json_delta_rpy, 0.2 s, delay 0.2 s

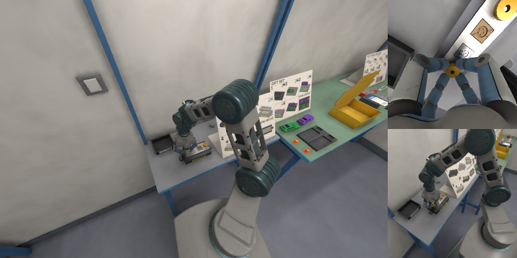R 476 85 69, 0 0 -100, -100 -6 0, 25, tips 0 -22 157, 22 0 157, 0 22 158, -22 0 157. Base. Camera 17 145 761, 66 -15 -74, -23 -97 0

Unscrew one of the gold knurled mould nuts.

{"arm": {"position": {"x": 0.4, "y": 0.6, "z": 0.1}, "rotation": {"roll": 0.0, "pitch": -0.1, "yaw": -25.0}, "grip": 0.20, "index": {"index_x": -1.4, "index_y": 0.0, "index_z": 0.0}, "middle": {"middle_x": 0.0, "middle_y": 1.0, "middle_z": 0.1}, "ring": {"ring_x": -1.0, "ring_y": 0.0, "ring_z": 0.0}}}
